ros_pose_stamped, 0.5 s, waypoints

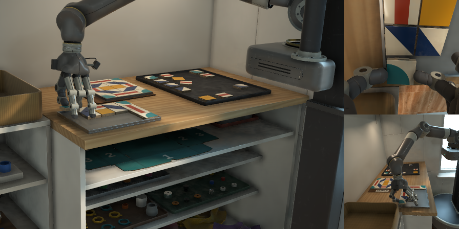R 550 527 31, -10 12 -99, -99 3 10, 41, tips 0 -35 158, 30 95 176, 0 30 160, -30 95 176. Base. Camera -820 1243 498, 73 -61 -30, -63 -78 4
pose: {position: {x: 0.5501, y: 0.5266, z: 0.0309}, orientation: {x: -0.693, y: 0.717, z: 0.076, w: 0.005}}
gripper: {position: 0.0410}
thumb: {thumb_x: 0.0000, thumb_y: -0.0346, thumb_z: 0.1583}
index: {index_x: 0.0303, index_y: 0.0949, index_z: 0.1758}
middle: {middle_x: 0.0000, middle_y: 0.0297, middle_z: 0.1603}
ring: {ring_x: -0.0303, ring_y: 0.0951, ring_z: 0.1759}
base: {forward: 0.0000, left: 0.0000, turn_left: 0.000}

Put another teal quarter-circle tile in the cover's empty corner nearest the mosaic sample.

pose: {position: {x: 0.5496, y: 0.5276, z: 0.0206}, orientation: {x: -0.694, y: 0.716, z: 0.076, w: 0.009}}
gripper: {position: 0.0260}
thumb: {thumb_x: 0.0000, thumb_y: -0.0266, thumb_z: 0.1552}
index: {index_x: 0.0303, index_y: 0.0947, index_z: 0.1759}
middle: {middle_x: 0.0000, middle_y: 0.0179, middle_z: 0.1560}
ring: {ring_x: -0.0303, ring_y: 0.0949, ring_z: 0.1759}
